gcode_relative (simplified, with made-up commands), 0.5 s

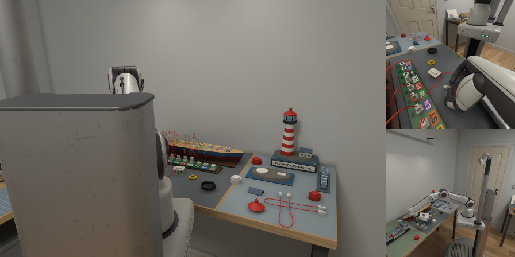R 604 89 13, 13 -50 -86, -97 -26 0, 4, tips 24 48 155, 25 85 157, 9 61 105, -14 57 94, -30 56 84. Base. Camera -491 -192 534, 95 11 -29, 11 -99 -2

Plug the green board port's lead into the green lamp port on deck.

G91 G1 X2.1 Y-7.7 Z-14.4 A0.0 B0.0 C0.0 S3.9
